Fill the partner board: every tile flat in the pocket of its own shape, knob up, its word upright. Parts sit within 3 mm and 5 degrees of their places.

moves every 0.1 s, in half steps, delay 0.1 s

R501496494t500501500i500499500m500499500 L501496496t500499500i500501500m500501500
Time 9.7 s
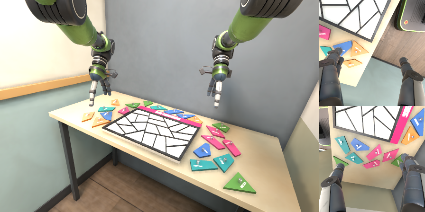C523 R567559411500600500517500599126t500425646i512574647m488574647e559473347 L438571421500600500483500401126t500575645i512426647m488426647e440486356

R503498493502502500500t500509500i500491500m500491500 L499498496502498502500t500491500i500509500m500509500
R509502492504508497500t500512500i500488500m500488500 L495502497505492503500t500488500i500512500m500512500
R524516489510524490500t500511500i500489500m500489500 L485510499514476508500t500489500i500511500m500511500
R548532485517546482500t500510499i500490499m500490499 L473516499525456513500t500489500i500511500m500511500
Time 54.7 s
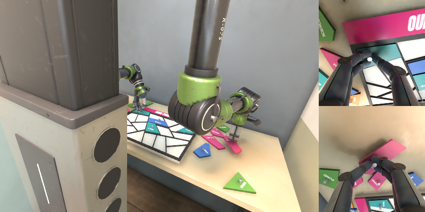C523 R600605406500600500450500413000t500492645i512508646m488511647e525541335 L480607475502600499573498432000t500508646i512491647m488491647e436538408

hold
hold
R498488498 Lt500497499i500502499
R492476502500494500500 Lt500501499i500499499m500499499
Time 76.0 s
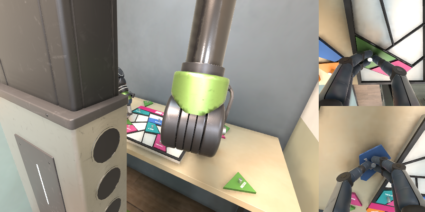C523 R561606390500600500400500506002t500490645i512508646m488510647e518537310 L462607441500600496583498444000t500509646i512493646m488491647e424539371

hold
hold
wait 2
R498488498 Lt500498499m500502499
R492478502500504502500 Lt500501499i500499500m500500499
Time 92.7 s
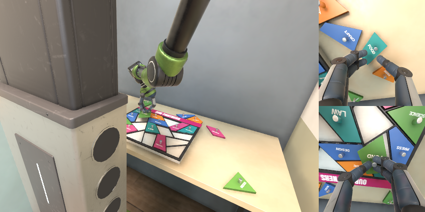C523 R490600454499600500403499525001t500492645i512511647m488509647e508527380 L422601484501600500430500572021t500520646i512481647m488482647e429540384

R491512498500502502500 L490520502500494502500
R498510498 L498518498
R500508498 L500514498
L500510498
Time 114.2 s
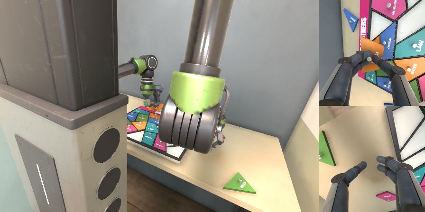C523 R561599379498600501435498576022t500480646i512519646m488519646e517537313 L505587446537586535460549422000t500507646i512492647m488489647e425540385

R598500365497596496500 L618512395461480499500
R589504371497590496500 L618516395459476508500
R572508390498574498500 L619524397459474520500
R553514418498556498500 L617532400459470532500
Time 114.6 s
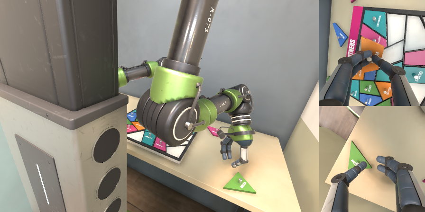C523 R577600358499600501482499598022t500480646i512519646m488519646e508537320 L524589430533592521470531410000t500507646i512492647m488489647e434540391

R534520446498534498500 L607542410464472546500
R519524472498518498500 L589552425470474557500
R508524486 L561548447478482553500
R501520496 L533536469487488537500
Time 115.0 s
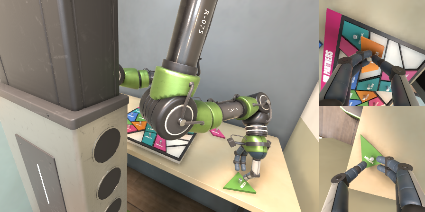C523 R583603349499600501502499600022t500480646i512519646m488519646e508538326 L540597416507600506480507402000t500507646i512492647m488489647e456536399

R498516498 L511522486
R496510499 L501514494
L497508496
R496502499 L498506498
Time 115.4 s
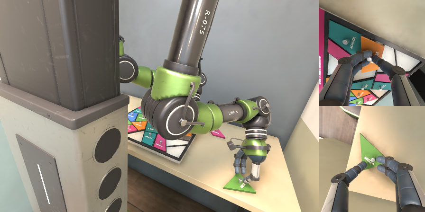C523 R583606349500600500502500600022t500480646i512519646m488519646e508538326 L543601413494600502483501401000t500507646i512492647m488489647e468531402

hold
R500500500
hold
hold
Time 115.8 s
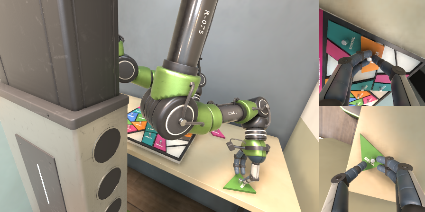C523 R583606349500600500502500600022t500480646i512519646m488519646e508538326 L543602413495600502483501401000t500507646i512492647m488489647e468531402

hold
hold
hold
L496500501
R496498501
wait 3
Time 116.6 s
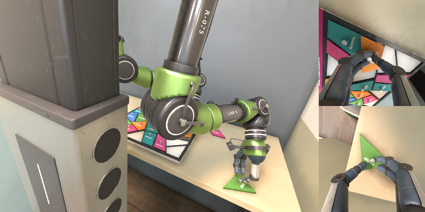C523 R583606349500600500502500600022t500480646i512519646m488519646e508538326 L543602413495600502483501401000t500507646i512492647m488489647e468531402

hold
R498510498t500506499i500496500m500496500 L495506497502502500500
R496522499498500500500 L493512497
R496528501t500506500i500496500m500496500 L493516495502504500500
R498526500t500504500i500496500m500496500 L493516497
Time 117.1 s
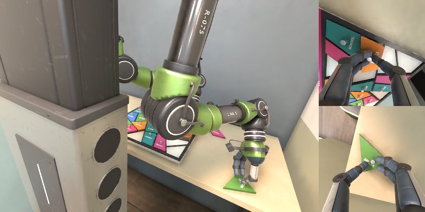C523 R583608349500600500502500600014t500484645i512516646m488516646e508538326 L542603413495600503482502402000t500507646i512492647m488489647e468531402

R498520500t500504500i500496500m500496500 L496514499
Rt500505500i500496500m500496500 L498514498
Rt500505500i500496500m500495500 L498510500
Rt500504500i500496500m500495500 L498508500
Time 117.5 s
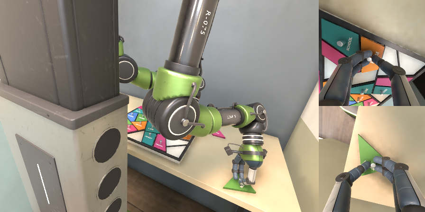C523 R583611349499600499502501600006t500489645i512512646m488512646e509539327 L542606413495600503481502402000t500507646i512492647m488489647e468531401

Ri500496500m500495500 L496504501
R498500498t500499500i500495500m500501500 L496504499
Ri500495500
Rt500503499i500499499m500497499 L497502496
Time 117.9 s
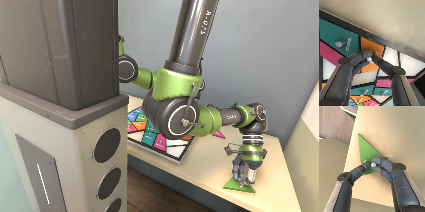C523 R583611349500600500502501600002t500490646i512508647m488510647e509539327 L542607413495600503481502402000t500507646i512492647m488489647e468531402

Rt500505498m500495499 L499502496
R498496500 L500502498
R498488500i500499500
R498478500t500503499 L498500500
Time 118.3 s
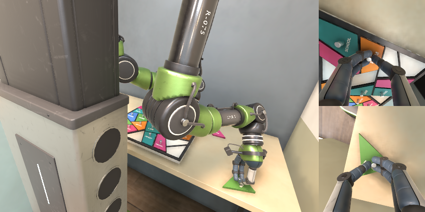C523 R583611349499600499502501600001t500491645i512509646m488510647e509539327 L542607413495600503481502402000t500507645i512492646m488488647e468531402

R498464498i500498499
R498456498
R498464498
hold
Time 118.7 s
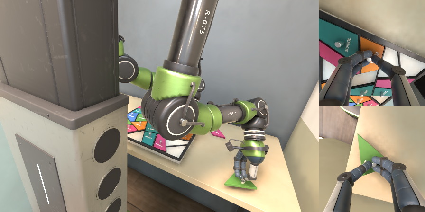C523 R583606349500600500502500600000t500492645i512508646m488508647e508538326 L542607413495600503481502402000t500507645i512492646m488489647e468531402

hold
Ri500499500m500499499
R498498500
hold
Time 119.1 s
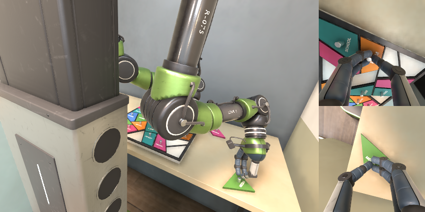C523 R583604349500600499502501600000t500494644i512507646m488506646e508538326 L542607413495600503481502402000t500507645i512492646m488489647e468531402

hold
R498496500
R496496503t500497500i500503500m500503500 Lt500501500i500498500m500501499
R497496505502502498500t500491501i500508501m500508501 L498496500t500508500i500493500m500496499
R495500505t500487501i500511501m500512501 L498490500t500512500i500490500m500493499
R496504503 L498470498t500512500i500490500m500493500
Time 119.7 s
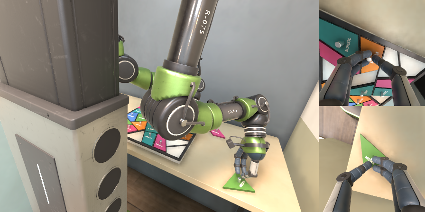C523 R583604350500600500503500600005t500489645i512511646m488510646e508538326 L542607413495600503481502402005t500511645i512489646m488487646e468531402

R496506501 L494450499t500507500
R498506500 L485434507501496494500
R498506500 L469430518502488489500
L436444539502476489500
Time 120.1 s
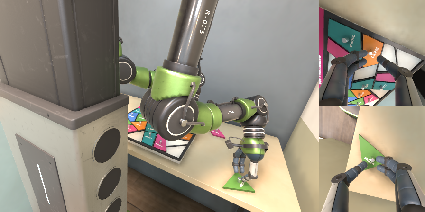C523 R583605350500600500503500600020t500481645i512518647m488518647e508538326 L541599414496600503482503402021t500520645i512481646m488481647e466532401

L406462559500464492500
L379482579499452496500
L365494590498442498500
R498498498 L355500593496436503500
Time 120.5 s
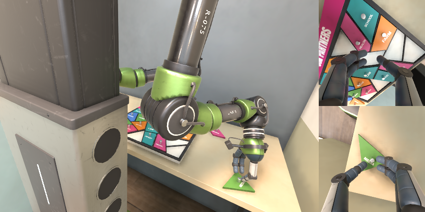C523 R583606350500600500503500600021t500481645i512518647m488518647e508538326 L527593423500600503503503400022t500520645i512481646m488481647e452537399

L351502594497432505500
L347502595497428505500
L345502595496424503500
L343500594498420500500
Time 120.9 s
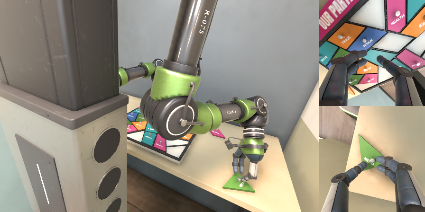C523 R583606350500600500503500600021t500481645i512518647m488518647e508538326 L503594439499600500539501408022t500520645i512481646m488481647e437540395

L343500592500418500500
L340500588502416500500
L340500586502414500500
L343500584504414501500
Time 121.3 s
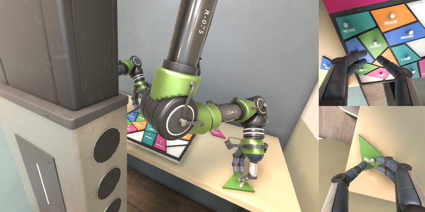C523 R582606350500600500503500600021t500481645i512518647m488518647e508538326 L478594454500600498576499435022t500520645i512481646m488481647e429541388

L350500578504418501500
L374502563504432501500
L401504548502448502500
L441504530502468502500
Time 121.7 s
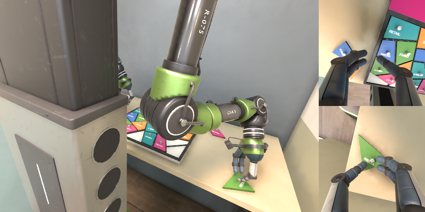C523 R582605350500600500503500600021t500481645i512518647m488518647e508538326 L455594466501600500596499473022t500520645i512481646m488481647e428541385

L469502516
hold
hold
hold
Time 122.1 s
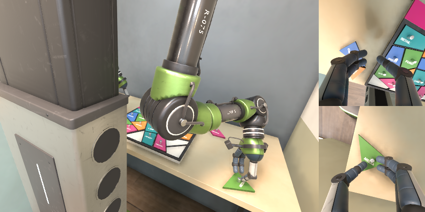C523 R583606350500600500503500600021t500481645i512518647m488518647e508538326 L450594469501600500599499483022t500520645i512481646m488481647e429541385

hold
hold
hold
R500500498 L500500498
L502500498
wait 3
